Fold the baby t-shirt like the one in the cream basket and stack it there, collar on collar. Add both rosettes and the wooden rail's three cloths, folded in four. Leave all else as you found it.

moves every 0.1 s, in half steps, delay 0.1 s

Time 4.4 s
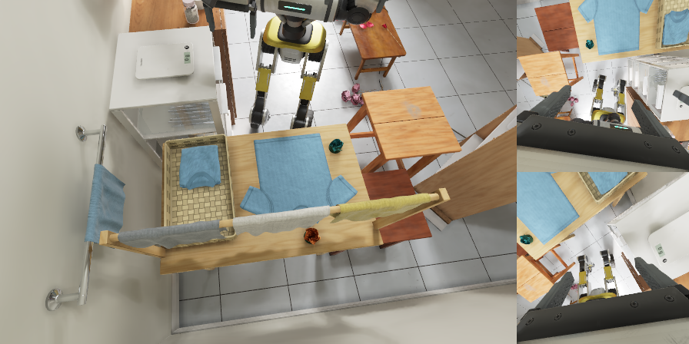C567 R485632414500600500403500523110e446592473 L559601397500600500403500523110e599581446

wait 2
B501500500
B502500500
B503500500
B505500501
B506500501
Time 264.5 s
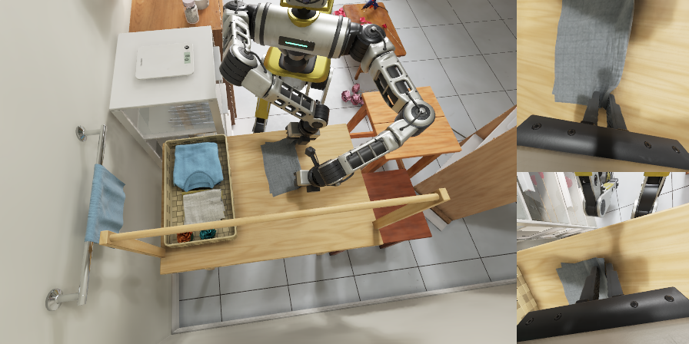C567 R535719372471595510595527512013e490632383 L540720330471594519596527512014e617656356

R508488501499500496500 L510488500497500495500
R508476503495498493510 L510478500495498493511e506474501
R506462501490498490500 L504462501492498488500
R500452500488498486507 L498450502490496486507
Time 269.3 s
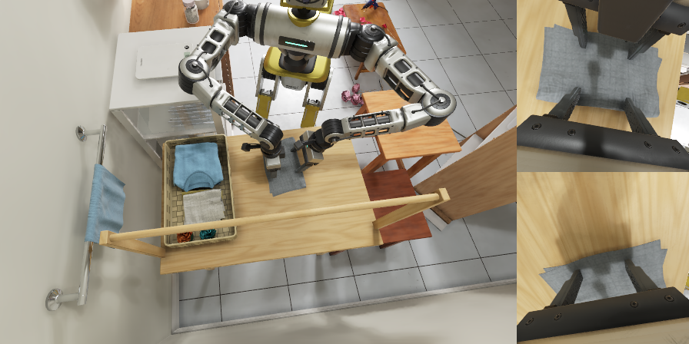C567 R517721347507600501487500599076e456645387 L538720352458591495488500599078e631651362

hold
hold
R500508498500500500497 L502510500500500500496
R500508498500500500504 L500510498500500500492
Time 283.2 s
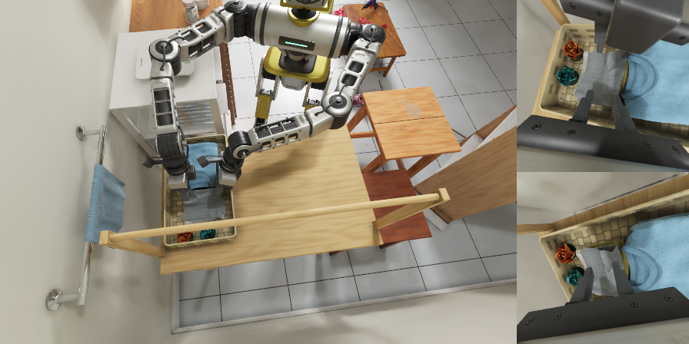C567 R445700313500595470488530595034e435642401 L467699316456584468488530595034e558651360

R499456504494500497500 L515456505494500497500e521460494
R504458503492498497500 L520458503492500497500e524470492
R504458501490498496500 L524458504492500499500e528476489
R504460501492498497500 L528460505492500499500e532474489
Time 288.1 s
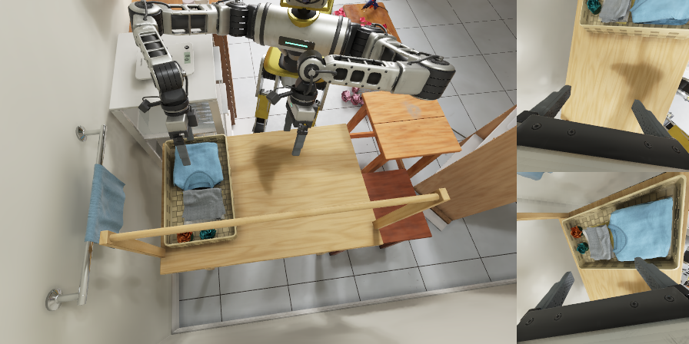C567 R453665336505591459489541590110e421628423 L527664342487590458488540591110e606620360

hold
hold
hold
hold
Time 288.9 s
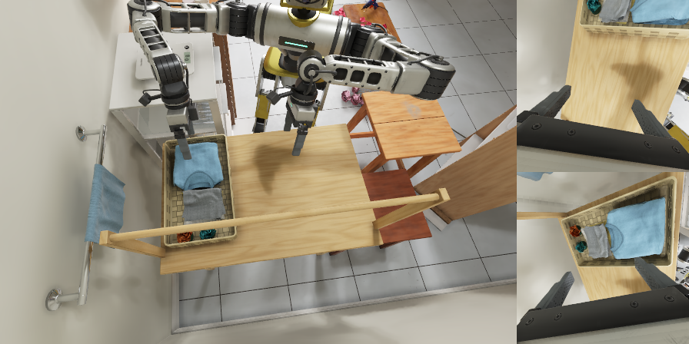C567 R454663338505591459489541590110e421628425 L528664342487590458488540591110e606620360

hold
hold
hold
hold
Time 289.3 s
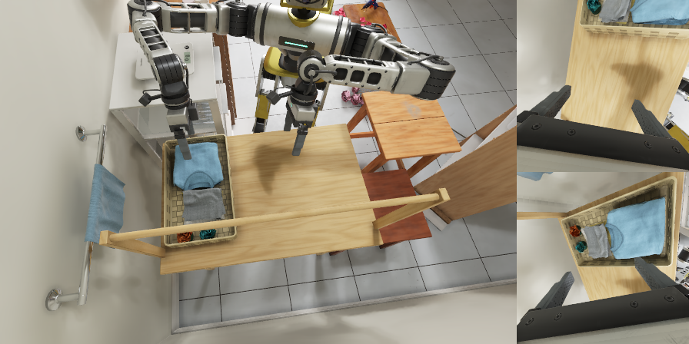C567 R454663338505591459489541590110e421628425 L528664342487590458488540591110e606620360

done
